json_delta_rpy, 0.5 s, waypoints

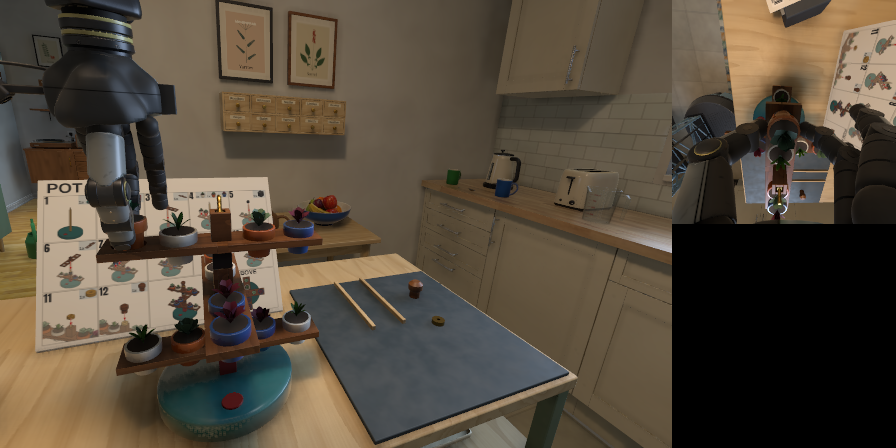R 734 352 275, 4 -1 -100, 97 -24 4, 39, tips 0 -33 176, 30 94 176, 0 29 178, -30 94 176. Camera 285 389 399, 75 -59 -29, -60 -80 5

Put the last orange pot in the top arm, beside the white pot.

{"arm": {"position": {"x": -4.3, "y": 0.8, "z": -15.6}, "rotation": {"roll": 0.0, "pitch": -0.1, "yaw": 0.1}, "grip": 0.16, "thumb": {"thumb_x": 0.0, "thumb_y": 3.8, "thumb_z": -0.8}, "index": {"index_x": 0.0, "index_y": 8.0, "index_z": -2.7}, "middle": {"middle_x": 0.0, "middle_y": -5.6, "middle_z": -0.6}, "ring": {"ring_x": 0.0, "ring_y": 7.6, "ring_z": -3.6}}}
